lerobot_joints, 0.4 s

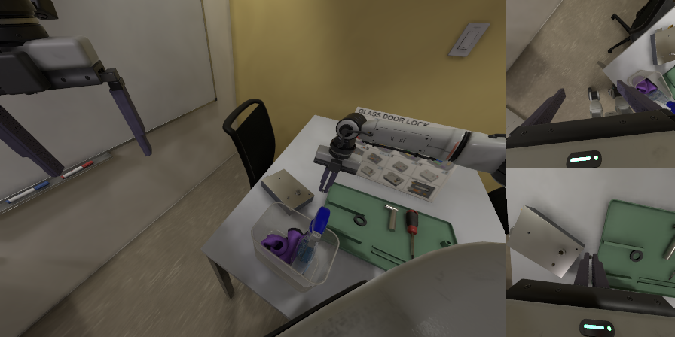R joints 71 75 -81 96 -96 80 72, 427 -442 105, 0 1 -100, -77 -63 0, 8. L joints 128 25 -105 83 -57 97 -125, 465 121 407, 0 0 -100, 0 -100 0, 128. Torso joints 372. Base. Head -23 43. Camera 146 -33 596, 67 -29 -68, -39 -92 0
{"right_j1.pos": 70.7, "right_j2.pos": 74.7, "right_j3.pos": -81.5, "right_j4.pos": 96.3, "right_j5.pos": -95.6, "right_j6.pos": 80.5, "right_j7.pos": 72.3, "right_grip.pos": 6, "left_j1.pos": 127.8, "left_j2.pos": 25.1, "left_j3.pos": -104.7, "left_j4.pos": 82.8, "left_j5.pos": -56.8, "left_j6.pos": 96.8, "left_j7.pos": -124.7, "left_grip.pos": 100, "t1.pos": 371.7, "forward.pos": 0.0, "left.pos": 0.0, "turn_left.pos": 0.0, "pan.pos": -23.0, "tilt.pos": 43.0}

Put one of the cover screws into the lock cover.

{"right_j1.pos": 75.2, "right_j2.pos": 54.7, "right_j3.pos": -81.2, "right_j4.pos": 78.7, "right_j5.pos": -97.5, "right_j6.pos": 84.7, "right_j7.pos": 73.9, "right_grip.pos": 0, "left_j1.pos": 127.7, "left_j2.pos": 25.1, "left_j3.pos": -104.8, "left_j4.pos": 82.8, "left_j5.pos": -56.8, "left_j6.pos": 96.8, "left_j7.pos": -124.7, "left_grip.pos": 100, "t1.pos": 372.1, "forward.pos": 0.0, "left.pos": 0.0, "turn_left.pos": 0.0, "pan.pos": -22.9, "tilt.pos": 43.0}
